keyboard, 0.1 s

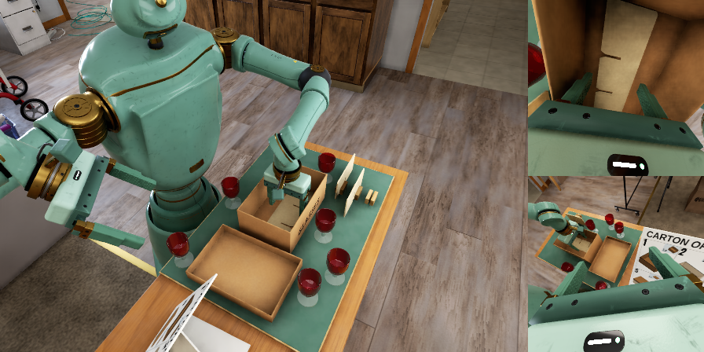R -214 417 353, 76 65 6, 8 0 -100, 110. L 34 710 605, 1 100 0, -87 1 50, 80. Base. Camera 759, -3 70 71, 100 4 0

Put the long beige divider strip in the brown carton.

L> f4
